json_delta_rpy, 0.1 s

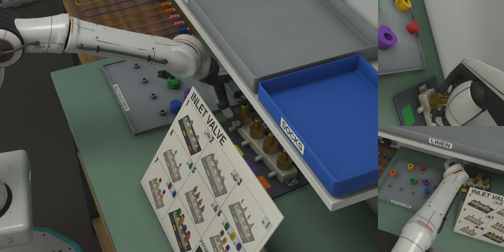R 786 25 62, 31 -30 -90, 73 69 2, 24, tips 21 34 176, 22 99 178, 9 61 105, -14 57 94, -30 55 84. Base. Camera 407 -1131 1130, 14 72 -68, 98 -22 -3

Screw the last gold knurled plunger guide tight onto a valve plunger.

{}
